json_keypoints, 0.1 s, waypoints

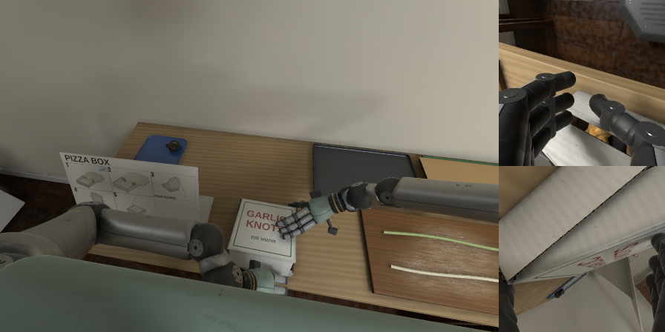R 411 -77 78, -16 80 -57, -81 22 54, 126, tips 0 -77 144, 23 74 146, 0 75 146, -23 75 146. L 193 -47 92, 9 -50 -86, 2 87 -50, 14, tips 0 17 145, 23 -15 147, 0 -15 146, -23 -16 147. Base. Head 9 54. Camera 126 9 747, 57 9 -81, 15 -99 0
{"right": {"points": [429.9, -173.4, 147.4, 470.3, -93.4, 39.2, 351.4, -60.7, 117.8], "thumb": [0.0, -77.5, 144.1], "index": [23.0, 74.1, 146.5], "middle": [0.0, 74.9, 145.8], "ring": [-23.0, 74.7, 146.0]}, "left": {"points": [181.9, 12.5, 195.8, 193.1, -32.1, 83.6, 192.3, -62.0, 100.7], "thumb": [0.0, 16.8, 144.8], "index": [23.0, -15.2, 146.8], "middle": [0.0, -15.4, 146.2], "ring": [-23.0, -15.5, 147.1]}, "base": [0.0, 0.0, 0.000], "head": [0.150, 0.950]}

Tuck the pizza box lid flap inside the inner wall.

{"right": {"points": [429.7, -173.3, 148.3, 470.2, -93.6, 39.9, 351.6, -60.4, 118.5], "thumb": [0.0, -77.0, 144.4], "index": [23.0, 73.2, 146.3], "middle": [0.0, 74.5, 146.2], "ring": [-23.0, 74.3, 146.4]}, "left": {"points": [189.0, 13.0, 194.2, 203.3, -31.5, 82.3, 202.4, -61.4, 99.4], "thumb": [0.0, 16.7, 144.8], "index": [23.0, -15.2, 146.7], "middle": [0.0, -15.5, 146.2], "ring": [-23.0, -15.9, 147.1]}, "base": [0.0, 0.3, 0.000], "head": [0.148, 0.946]}
